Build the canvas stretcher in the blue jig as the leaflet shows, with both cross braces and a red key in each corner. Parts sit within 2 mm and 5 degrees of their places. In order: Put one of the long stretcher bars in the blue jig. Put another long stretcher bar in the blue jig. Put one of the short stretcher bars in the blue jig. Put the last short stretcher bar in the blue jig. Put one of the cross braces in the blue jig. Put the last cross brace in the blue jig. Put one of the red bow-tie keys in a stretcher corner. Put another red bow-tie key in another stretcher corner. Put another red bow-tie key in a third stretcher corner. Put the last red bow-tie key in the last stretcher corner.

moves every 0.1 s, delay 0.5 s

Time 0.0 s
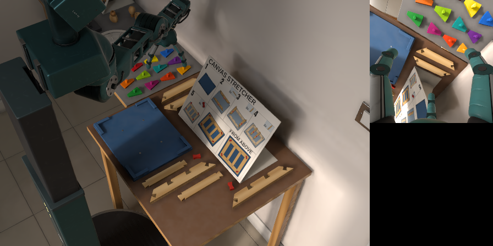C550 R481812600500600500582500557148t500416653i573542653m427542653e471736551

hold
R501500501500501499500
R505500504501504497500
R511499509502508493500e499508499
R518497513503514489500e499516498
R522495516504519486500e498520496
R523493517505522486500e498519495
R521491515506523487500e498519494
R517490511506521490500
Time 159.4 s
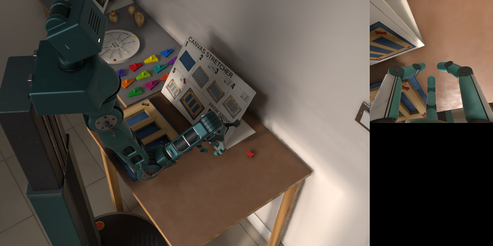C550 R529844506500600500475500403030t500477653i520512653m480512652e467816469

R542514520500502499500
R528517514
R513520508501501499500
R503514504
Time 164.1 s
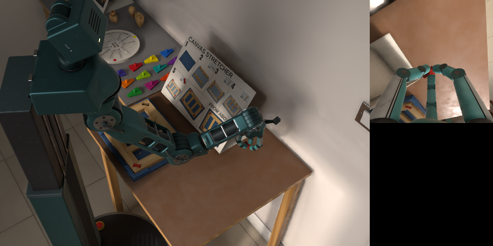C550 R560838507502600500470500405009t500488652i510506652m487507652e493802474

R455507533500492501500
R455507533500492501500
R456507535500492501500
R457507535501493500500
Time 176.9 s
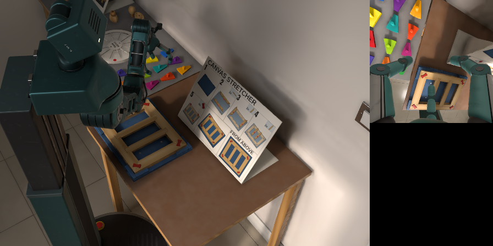C550 R472814595531595501539488409090t500447652i546527653m454527653e452792523

hold
hold
hold
hold
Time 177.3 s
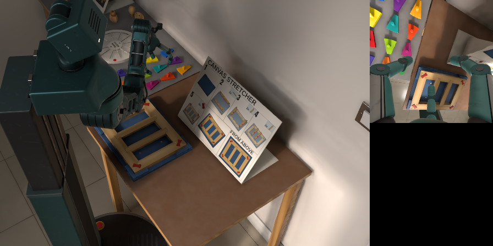C550 R472814595530595501539488409090t500447652i546527653m454527653e452792523

hold
hold
hold
hold
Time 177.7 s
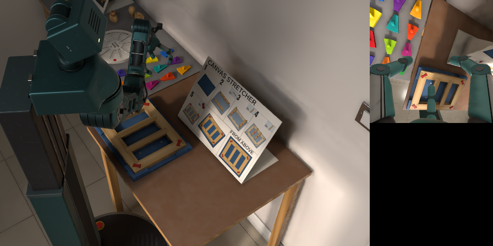C550 R472814595530595501539488409090t500447652i546527653m454527653e452792523

done
